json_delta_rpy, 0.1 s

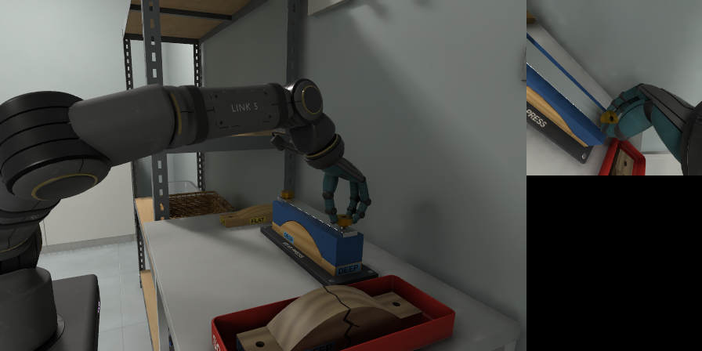R 583 -104 929, 0 0 -100, 100 0 0, 21, tips 13 22 104, 18 55 105, 4 56 105. Base. Camera 229 -571 1118, 39 90 -20, 92 -40 1

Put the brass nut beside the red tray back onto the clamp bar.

{"arm": {"grip": 0.33, "thumb": {"thumb_x": 0.0, "thumb_y": -2.5, "thumb_z": 0.2}, "index": {"index_x": 0.1, "index_y": 2.0, "index_z": 0.3}, "middle": {"middle_x": -0.1, "middle_y": 1.9, "middle_z": 0.3}}}
